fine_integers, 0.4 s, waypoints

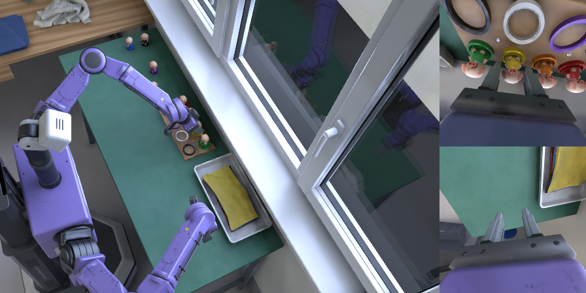R 469 -289 872, 14 2 -99, 99 10 14, 40. L 633 181 795, 51 5 -86, -10 99 0, 49. Base. Camera 167 -734 2410, 28 42 -86, 92 -38 11
46901,-28879,87238,20456,22590,1634,3994,63349,18131,79479,-1309,25955,345,4851,0,0,0

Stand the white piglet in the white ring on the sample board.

46911,-28866,87232,20456,22591,1632,3994,60366,18476,84272,-759,26240,144,4851,0,-1,-1
